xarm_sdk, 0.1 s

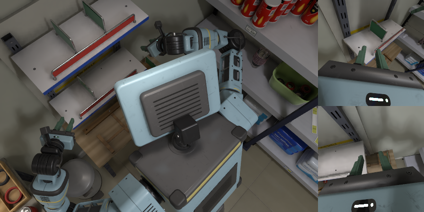R 517 -242 439, 70 2 -71, 2 -100 -1, 44. L 470 238 433, 57 -68 -45, -77 -64 -1, 28. Base. Camera 23 248 1417, 23 -30 -92, -70 -72 6
right.set_servo_cartesian([517.3, -242.5, 439.4, -178.9, -44.6, 0.5])
right.set_gripper_position(340)
left.set_servo_cartesian([470.3, 237.7, 432.5, -178.6, -63.0, -51.7])
left.set_gripper_position(218)
base.move(0.0, 0.0, 0.0)

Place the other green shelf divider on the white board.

right.set_servo_cartesian([529.5, -283.7, 418.7, -179.3, -43.0, 0.5])
left.set_servo_cartesian([470.5, 237.7, 432.1, -178.6, -63.0, -51.7])
base.move(-0.1, 0.0, 0.0)
